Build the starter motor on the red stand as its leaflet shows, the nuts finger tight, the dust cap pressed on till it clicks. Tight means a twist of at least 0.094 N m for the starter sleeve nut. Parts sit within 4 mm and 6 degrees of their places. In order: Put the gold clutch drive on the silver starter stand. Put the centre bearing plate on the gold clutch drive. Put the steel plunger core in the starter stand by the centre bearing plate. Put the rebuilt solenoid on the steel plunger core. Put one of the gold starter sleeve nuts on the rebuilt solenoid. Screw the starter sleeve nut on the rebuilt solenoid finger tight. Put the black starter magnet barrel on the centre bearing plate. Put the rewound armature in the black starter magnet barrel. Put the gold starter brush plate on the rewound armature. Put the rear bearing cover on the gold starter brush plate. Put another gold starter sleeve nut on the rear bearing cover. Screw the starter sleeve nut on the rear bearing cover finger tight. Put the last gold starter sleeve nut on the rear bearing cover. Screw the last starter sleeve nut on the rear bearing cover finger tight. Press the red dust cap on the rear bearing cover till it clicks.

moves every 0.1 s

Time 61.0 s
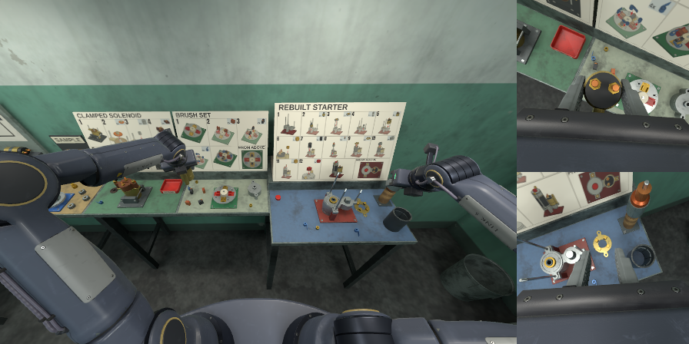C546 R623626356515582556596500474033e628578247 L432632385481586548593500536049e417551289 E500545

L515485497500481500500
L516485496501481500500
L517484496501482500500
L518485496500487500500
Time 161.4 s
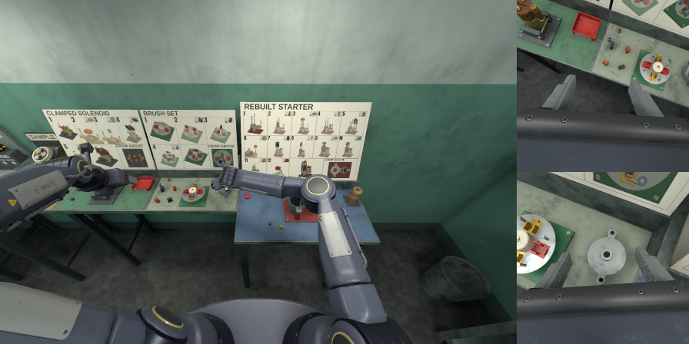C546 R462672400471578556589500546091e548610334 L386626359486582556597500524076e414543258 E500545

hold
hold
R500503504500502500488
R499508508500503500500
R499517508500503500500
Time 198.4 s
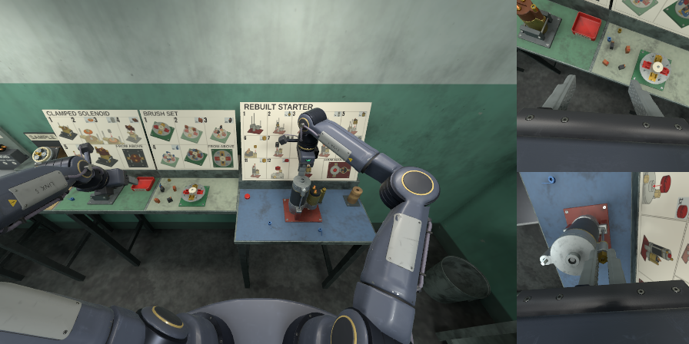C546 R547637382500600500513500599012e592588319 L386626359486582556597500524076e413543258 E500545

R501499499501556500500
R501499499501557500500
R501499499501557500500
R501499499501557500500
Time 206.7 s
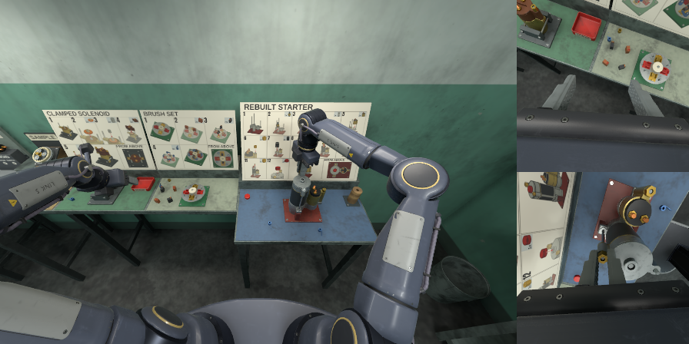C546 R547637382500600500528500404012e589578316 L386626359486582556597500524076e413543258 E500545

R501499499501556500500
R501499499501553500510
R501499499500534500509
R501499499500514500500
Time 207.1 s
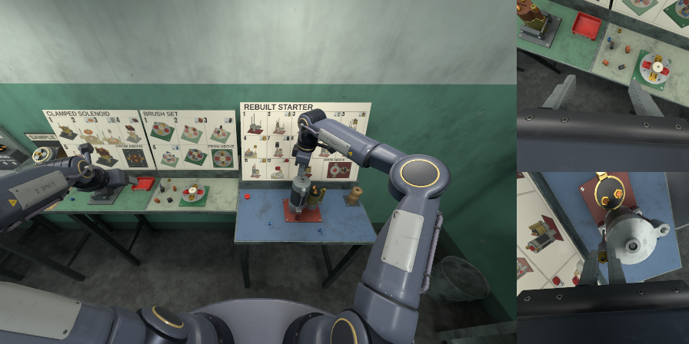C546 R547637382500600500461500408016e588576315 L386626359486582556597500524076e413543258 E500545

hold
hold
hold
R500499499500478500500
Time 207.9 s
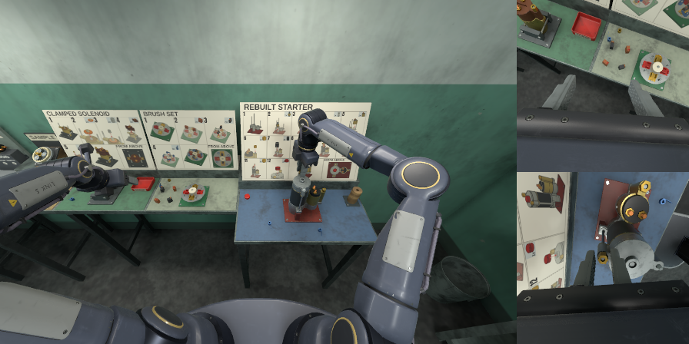C546 R547637382500600500527500404021e589578316 L386626359486582556597500524076e413543258 E500545

R500499499500443500500
R500500499500443499500
R501499499500444499500
R500500498500442500500
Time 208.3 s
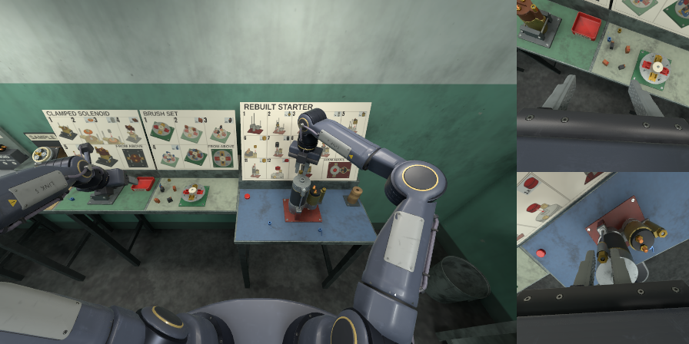C546 R547637382500600500592500462021e591582317 L386626359486582556597500524076e413543258 E500545

R501500499500442500500
R500499499500443500500
R500499499500443500500e502511504
R500499499500444500500
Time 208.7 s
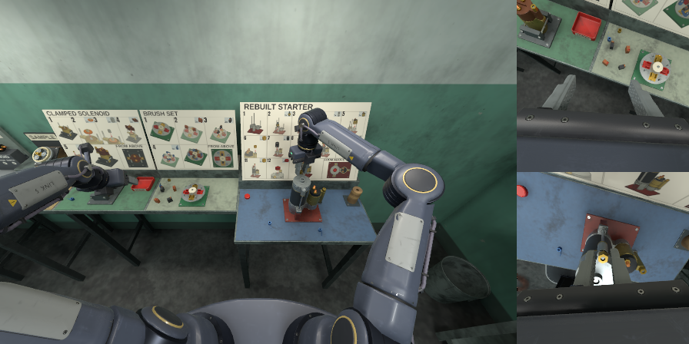C546 R547637382499600500591500541021e592585318 L386626359486582556597500524076e413543258 E500545

R501500499500443499500
R501499499500443499500
R500500499500444500500
R500500499499444500500
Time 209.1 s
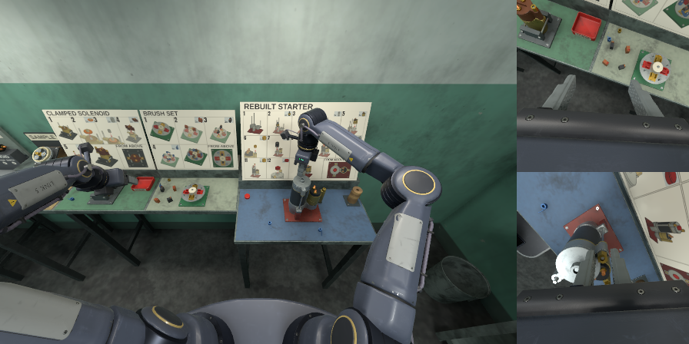C546 R547637382500600500543500590021e593587319 L386626359486582556597500524076e413543258 E500545

R500499499499443500500e500509504
R500499499500443499500
R500500499500442500500
R501500498500443500500
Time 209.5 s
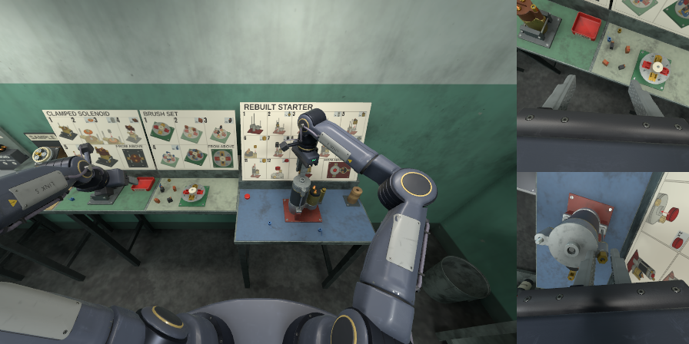C546 R547637382500600500455500589021e593590320 L386626359486582556597500524076e413543258 E500545

R501499498500443500500
R501499499500444500500e500508503
R500499499500444499500
R500500499500444499500
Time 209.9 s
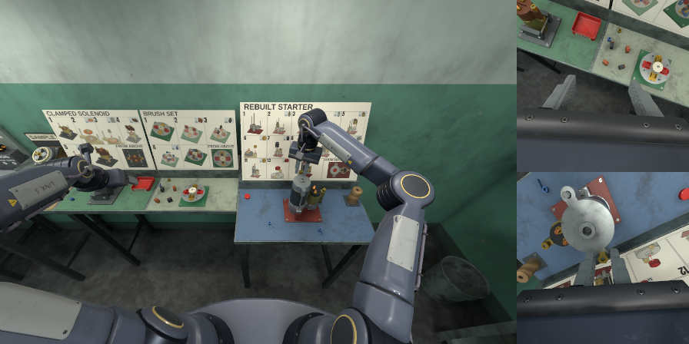C546 R547637382500600500404500529021e593593320 L386626359486582556597500524076e413543258 E500545

R500499499500447500500
R501499499499467500500
R501499499500486500500
hold
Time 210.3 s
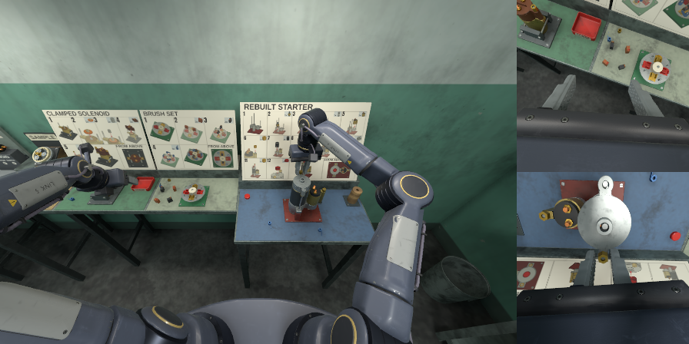C546 R547637382500600500401500490021e593594321 L386626359486582556597500524076e413543258 E500545

R500500499500500500479
hold
hold
hold
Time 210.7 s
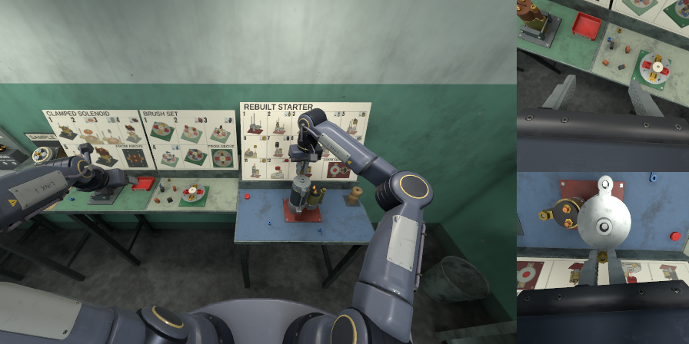C546 R547637382500600500401500490013e593594321 L386626359486582556597500524076e413543258 E500545

hold
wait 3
R500499499500523500500
R501499499500546500500e499499500
R501499499501558500500
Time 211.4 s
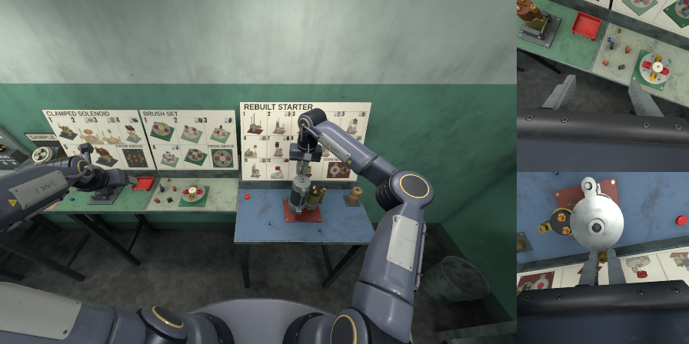C546 R547637382500600500401500511012e593593321 L386626359486582556597500524076e413543258 E500545

R501499499501557500500
R500499499501557500500
R500499499501559500500
R500499499501558500500e499497499
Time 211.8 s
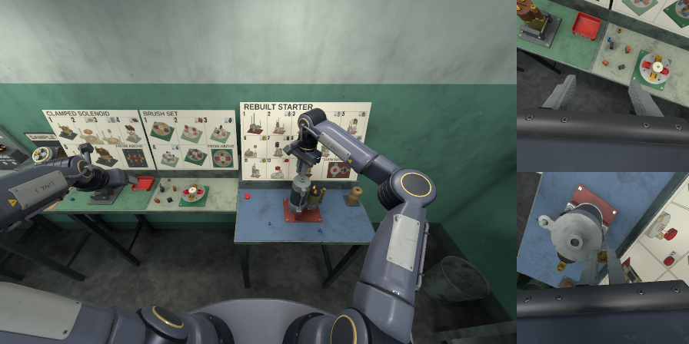C546 R547637382500600500449500586012e593591320 L386626359486582556597500524076e413543258 E500545

R500499499501558500500
R501499499501559500500
R501499499501558500500
R501499499501559500500
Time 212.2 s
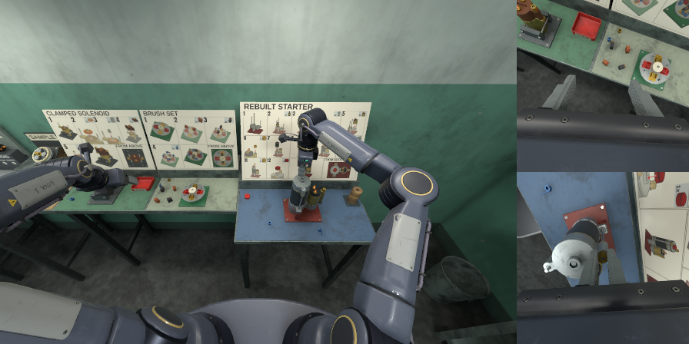C546 R547637382500600500518500598012e592588319 L386626359486582556597500524076e413543258 E500545

R501499499501558500500
R501499499501559500500
R501499499501558500500e499495499
R501499499501559500500
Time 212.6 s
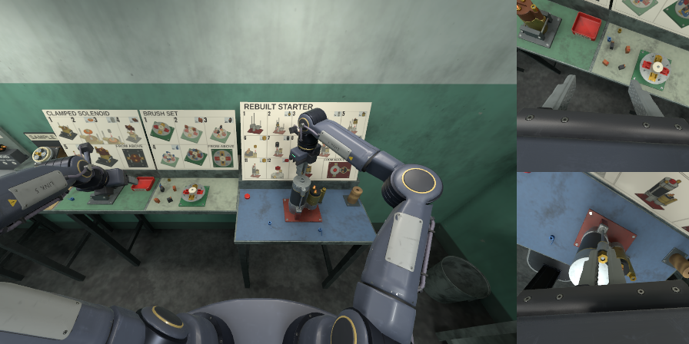C546 R547637382500600499590500545012e592586318 L386626359486582556597500524076e413543258 E500545

R501499499501558500500
R501499499501558500500
R501499499501559500500
R501499499501559500500
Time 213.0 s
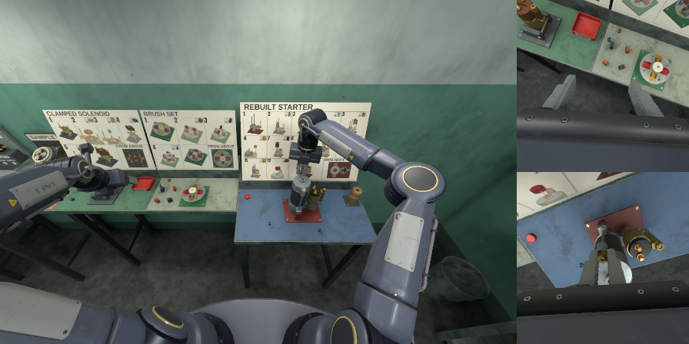C546 R547637382500600500594500465012e591582317 L386626359486582556597500524076e413543258 E500545

R501499499501559500500e496494499
R501499499500558500500
R501499499500558500500
R501499499500558500500
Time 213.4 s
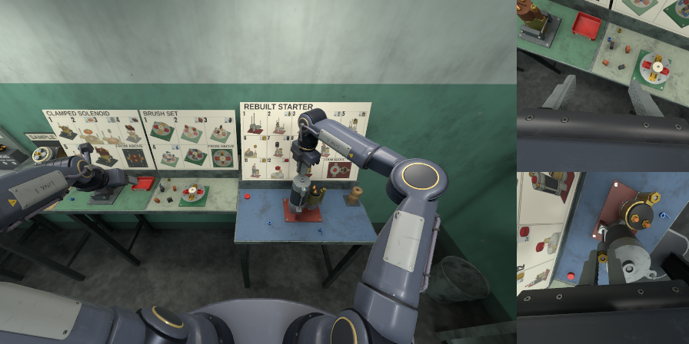C546 R547637382500600500538500408012e590579316 L386626359486582556597500524076e413543258 E500545

R501499499501559500500
R501499499501553500500
R501499499500543500500
R501499499500536500500e498498500
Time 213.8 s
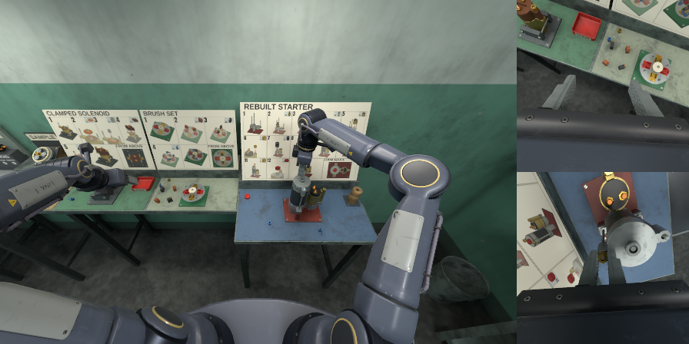C546 R547637382500600500467500406012e588576315 L386626359486582556597500524076e413543258 E500545

R501499499501527500500
R501499499501517500500
hold
hold
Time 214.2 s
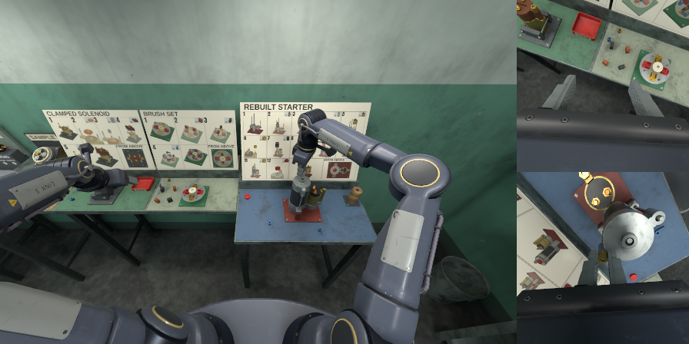C546 R547638382500600500444500417013e587575315 L386626359486582556597500524076e413543258 E500545

hold
R500499499500500500510
R500499499500500500508
hold
hold
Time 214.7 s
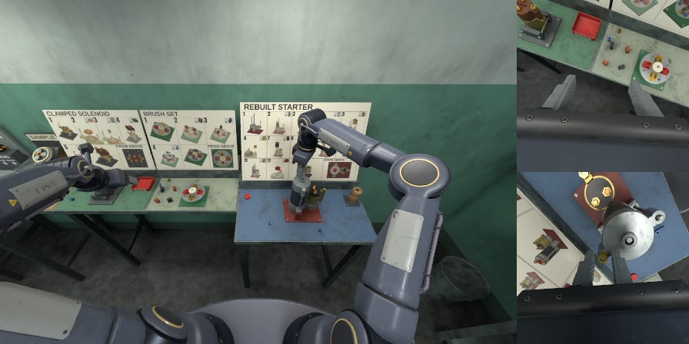C546 R547637382500600500444500417023e587575315 L386626359486582556597500524076e413543258 E500545

R501499499500488500500
R501498499500466500500
R501498499500449500500
R500498499500443500500
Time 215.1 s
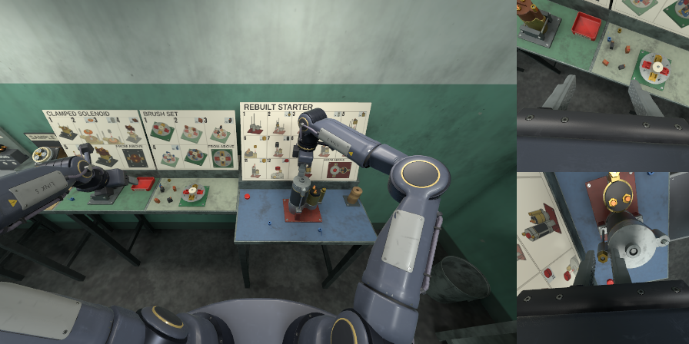C546 R547637382500600500492500400021e588577315 L386626359486582556597500524076e413543258 E500545

R500498499500443500500
R501498499500444500500
R501498499500455500500e503510504
R500499499500476500500
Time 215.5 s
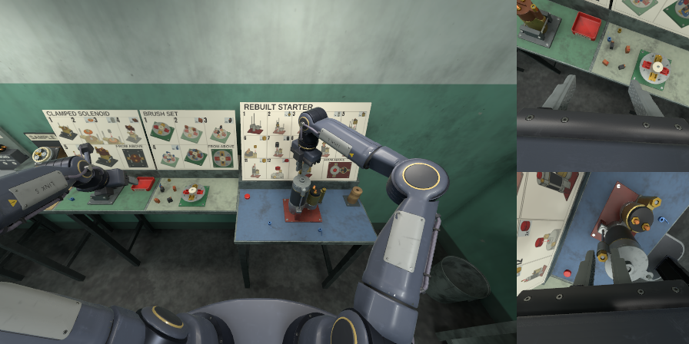C546 R547636382500600500557500418021e590579316 L386626359486582556597500524076e413543258 E500545

R500499499
hold
hold
R501488499 L500506508500500500461
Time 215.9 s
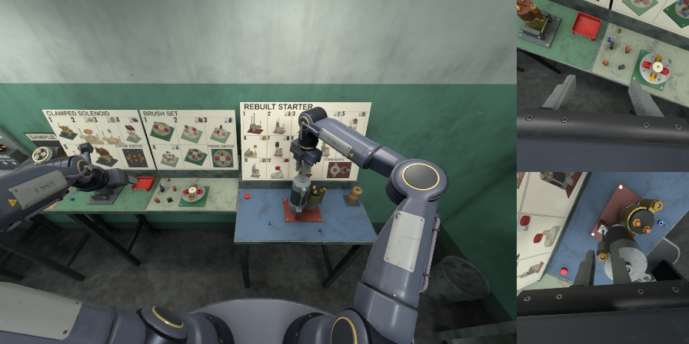C546 R547636382500600500559500419021e590580316 L386626359486582556597500524076e413543258 E500545

R503477498501499499500 L500513519500501500500
R514468494502497498500 L500522533501503500500
R528467489503494496500 L499528542501505501500
R544474485505490493500 L500532548502506501500
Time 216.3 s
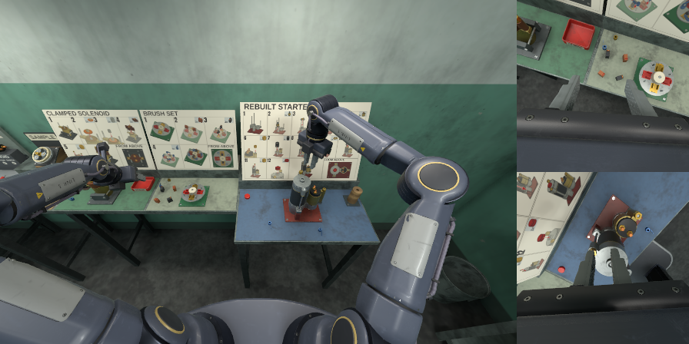C546 R555624379504600504564500423021e592574312 L386636374489582557598500519057e405551269 E500545

R550487482508487491500 L500531548502506501500
R554496481509486491500 L500531547502506500500
R555499481509486491500e532486456 L500531548503506500500
R556501482510486491500e530488453 L499534548503506501500
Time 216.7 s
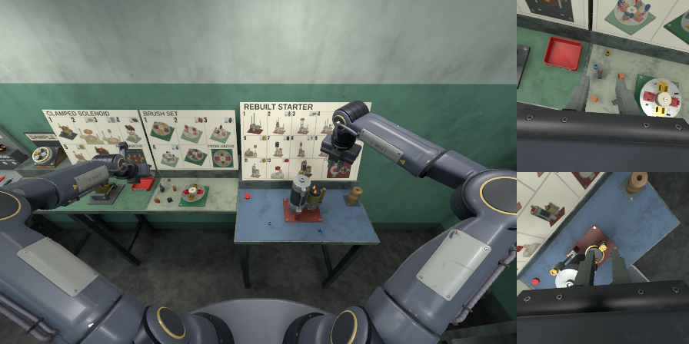C546 R576622372515597518578500437021e604567295 L386650394494580560599499511037e396566286 E500545

R555503482511485492500e526488450 L500535547503506501500
R554503482511485493500e521488447 L500536545502507501500
R553503482511486493500e516489446 L499538542502506500500
R553503482512486493500e513492445 L499541536502505500500
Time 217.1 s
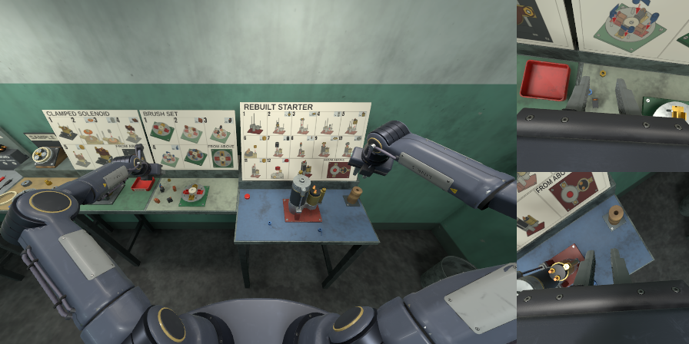C546 R598624365519591537589500454021e613562273 L386665412499579561600500502037e393586301 E500545

R553503482512486494500 L499541528502504500500
R552503482511486496500 L500532515
R550503482510488496500 L500521506
R540503484507492498500 L499509500
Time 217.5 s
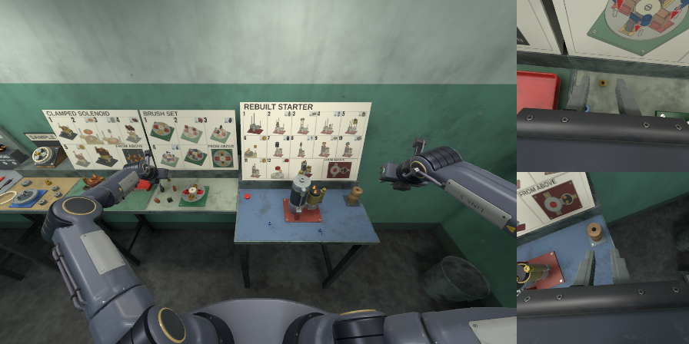C546 R616625359517584552595500470021e617561252 L386677418501578562600500499037e394601309 E500545

R528503488504496499500
R514501495
R505500498
hold
hold
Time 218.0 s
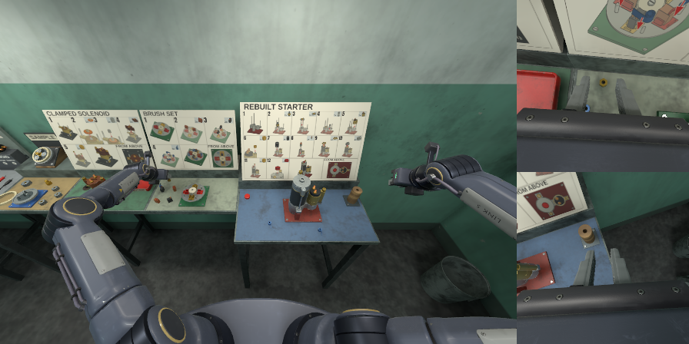C546 R623626357515582556596500474021e619564247 L385678418500578562600500499037e393602309 E500545

hold
hold
L501504504501499500488
L501510509
L502517511500498500500
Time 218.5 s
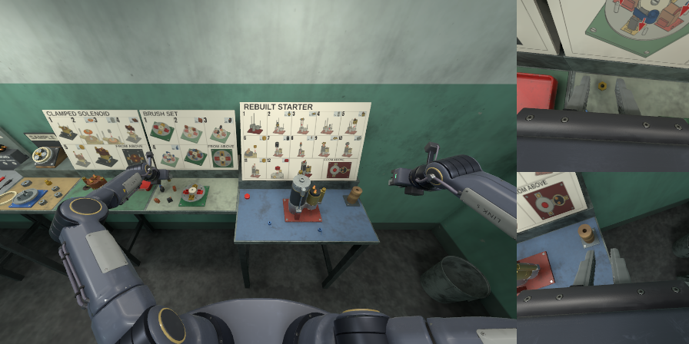C546 R623626356515582555596500473021e619564247 L386681420500578563600500500028e394604310 E500545

L501519508
L501515504
L500508501
hold
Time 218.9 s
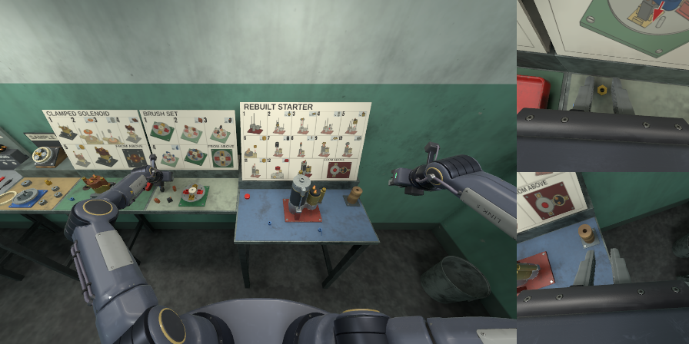C546 R623626356516582555596500473021e619564247 L386686422499578563600500502025e396610313 E500545

L500501499
hold
L499499499501499500475
hold
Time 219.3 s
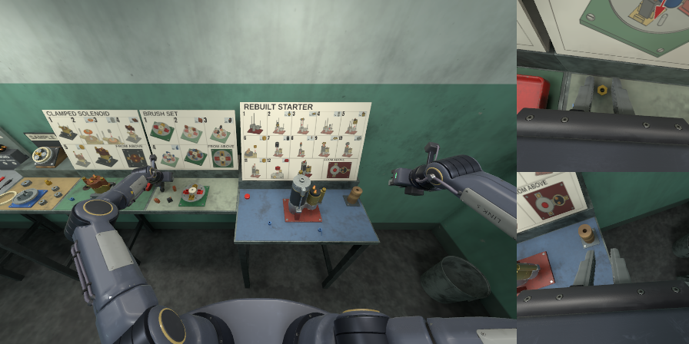C546 R623626356516582555596500473021e619564247 L386687422499577563600500502025e396610313 E500545

L500499499500500500500
hold
L501499499
hold
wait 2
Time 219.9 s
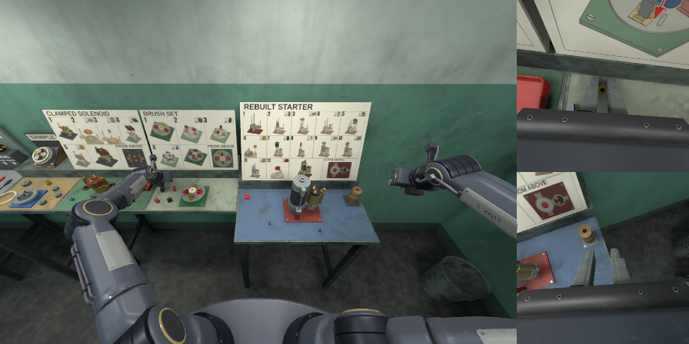C546 R623626356515582555596500473021e619564247 L386686422499578563600500502012e396610313 E500545

L499498497
L498497495
L498492496
L500485498
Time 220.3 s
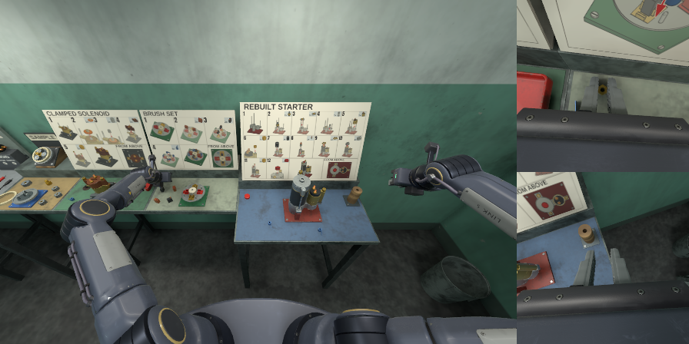C546 R623626356515582555596500473021e619564247 L385685421499578563600500502012e396609312 E500545

L503472498
L507461497
L520458492500501500500
L535462487500503500500
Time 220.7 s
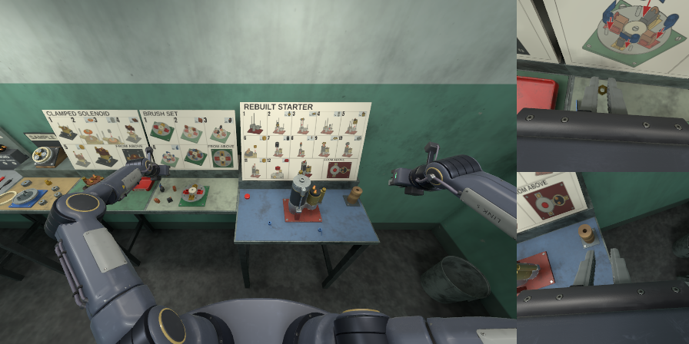C546 R623626356516582555596500473021e619564247 L389672420499577563600500502012e396597310 E500545

L545469483500505500500
L549474481500506500500
L551478480500507500500
L553480480500507500500e517466493
